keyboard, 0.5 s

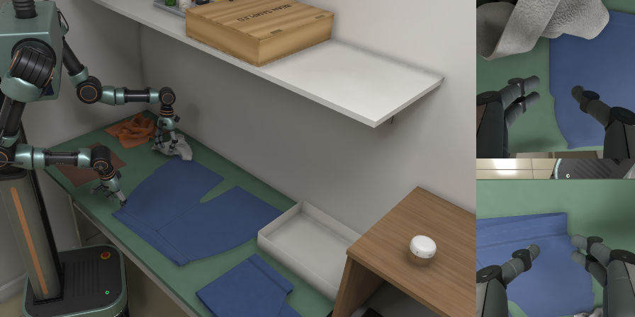R -415 1165 1336, 10 98 19, -74 -6 67, 39, tips 0 -29 145, 12 28 147, -12 28 147. L -276 1156 1696, -4 97 -23, 80 -11 -59, 40, tips 0 29 145, 12 -28 147, -12 -28 147. Base. Camera 1243, 2 58 81, 100 -4 0

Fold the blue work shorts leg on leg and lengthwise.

R> a1 f7 w3 k1 e1 x1 L> d1 f9 s3 i1 j1
